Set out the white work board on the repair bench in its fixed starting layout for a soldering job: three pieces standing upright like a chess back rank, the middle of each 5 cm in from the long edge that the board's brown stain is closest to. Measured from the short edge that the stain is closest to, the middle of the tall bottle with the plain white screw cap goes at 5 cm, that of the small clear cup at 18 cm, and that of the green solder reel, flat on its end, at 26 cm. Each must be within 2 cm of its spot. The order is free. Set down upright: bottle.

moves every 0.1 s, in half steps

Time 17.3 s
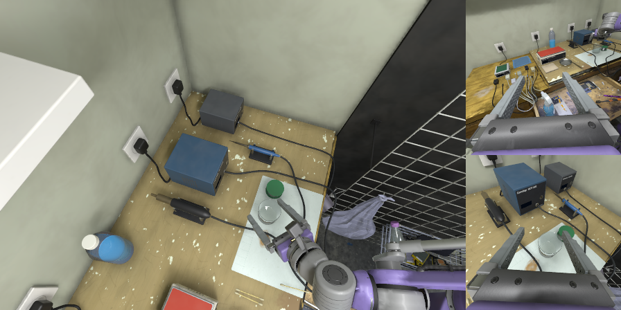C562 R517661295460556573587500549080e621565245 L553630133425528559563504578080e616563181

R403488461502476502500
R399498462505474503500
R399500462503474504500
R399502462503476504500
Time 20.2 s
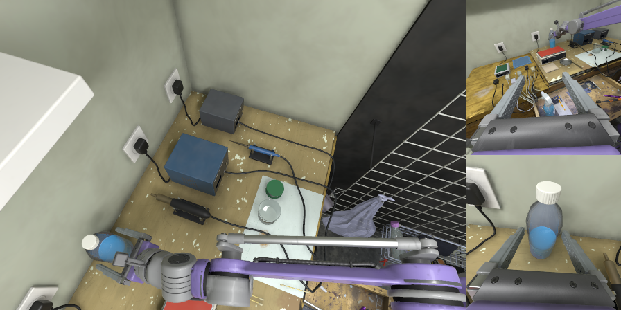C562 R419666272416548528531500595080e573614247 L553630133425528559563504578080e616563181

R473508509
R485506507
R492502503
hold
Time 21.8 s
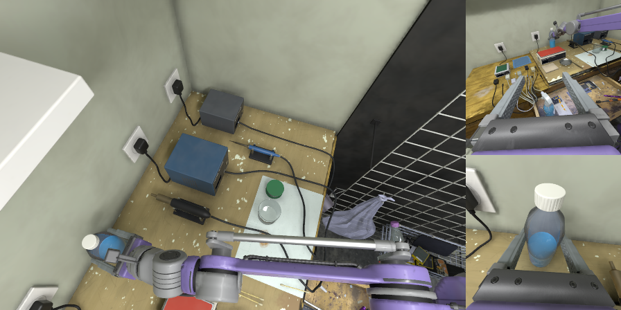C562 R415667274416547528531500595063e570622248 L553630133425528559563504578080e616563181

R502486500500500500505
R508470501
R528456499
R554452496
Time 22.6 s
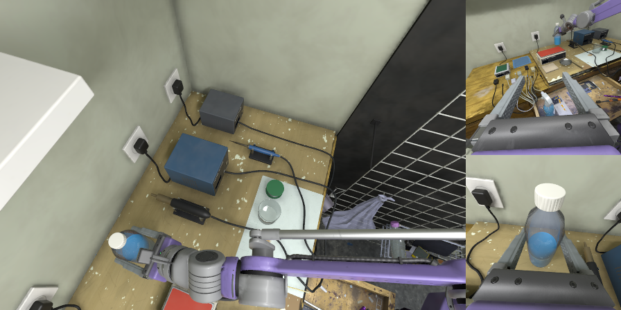C562 R437656273416547528532500595063e586591248 L553630133425528560563504578080e616563181

R607498496500502498500
R607498495
R605500495
R603500497
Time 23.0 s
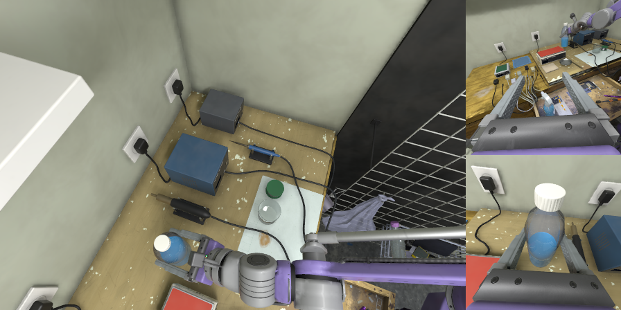C562 R458656272417547529533500594063e602576247 L553630133425528560563504578080e616563181

R603500497500502500500
R605498495
R605498495
R603500495
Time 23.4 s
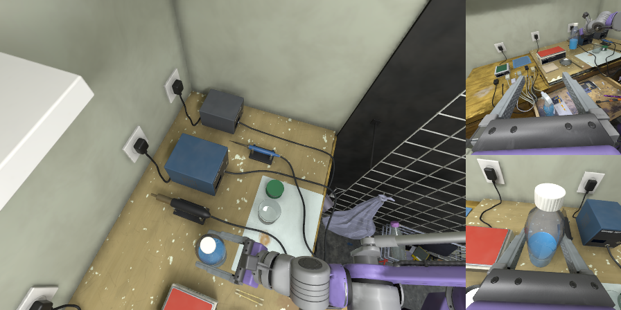C562 R484656270417547530534500594063e617567246 L553630133425528560563504578080e616563181

R599506496500502500500
R591512495
R573518497
R553522498
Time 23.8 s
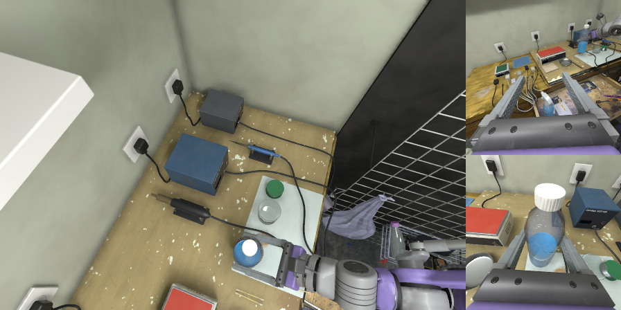C562 R502657270417547530534500594063e629563245 L553630133425528560563504578080e616563181

R530522498
R514518499
R504512499
hold
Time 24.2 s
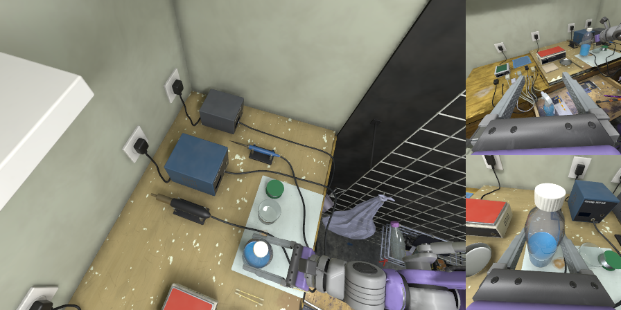C562 R508662269417547530534500594063e628563245 L553630133425528559563504578080e616563181

hold
hold
R502510500
R502520500
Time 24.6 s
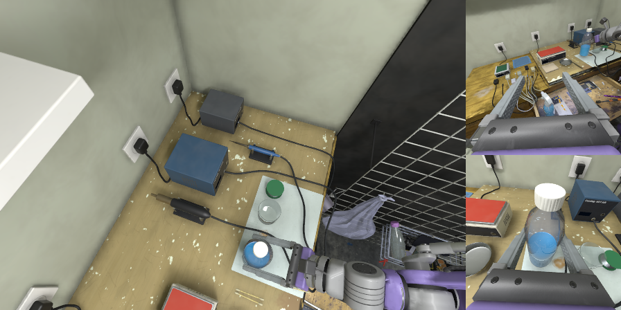C562 R508662269417547530534500594063e627563245 L553630133425528559563504578080e616563181

R500520500
R498514500
R500506500
hold
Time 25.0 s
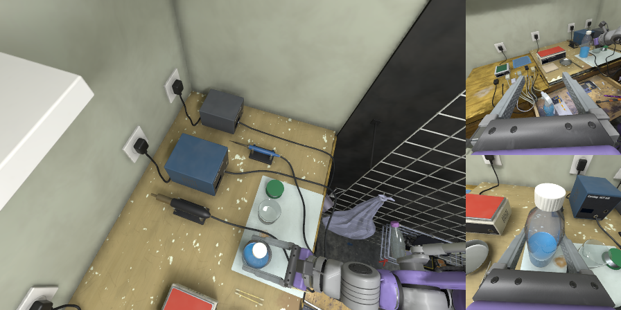C562 R508666269417547530534500594063e623564246 L553630133425528559563504578080e616563181

hold
hold
R500500500500500500517
hold
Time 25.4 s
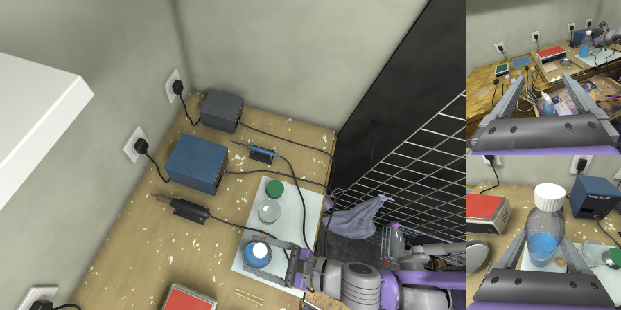C562 R508666269417547530534500594063e623564246 L553630133425528559563504578080e616563181

hold
hold
hold
hold
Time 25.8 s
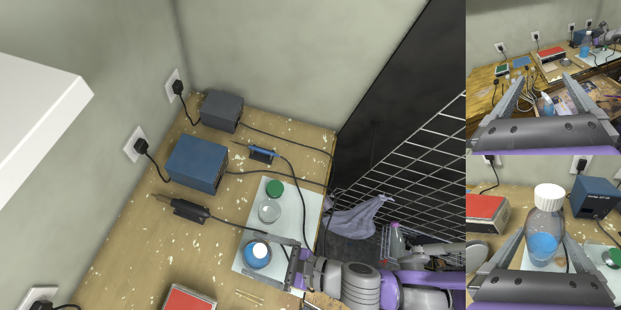C562 R508666269417547530534500594080e623564246 L553630133425528559563504578080e616563181

R511494496
R525484491
R542472484
R555462480
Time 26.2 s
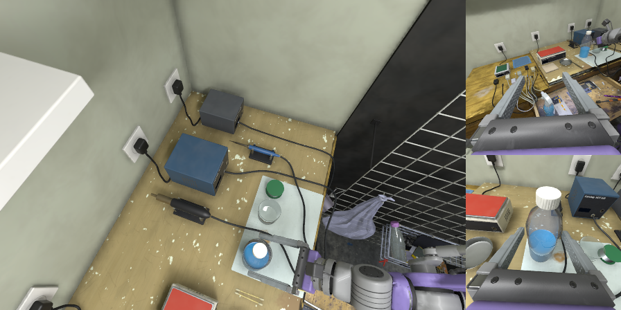C562 R512664268417547530534500594080e631562245 L553630133425528559563504578080e616563181

R565456476
R569456475
R561460479
R550466483
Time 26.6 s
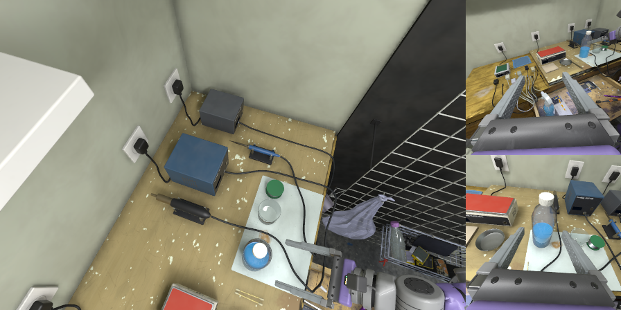C562 R528654262417547530534500594080e654559243 L553630133425528560563504578080e616563181

R534476488
R521486492
R509494496
hold
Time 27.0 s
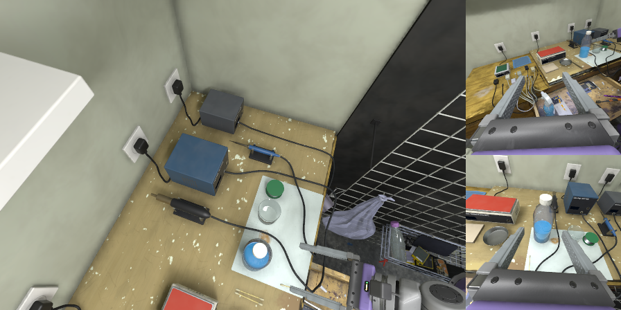C562 R533650260417547530534500594080e665560244 L553630133425528560563504578080e616563181

R500500500
hold
hold
hold
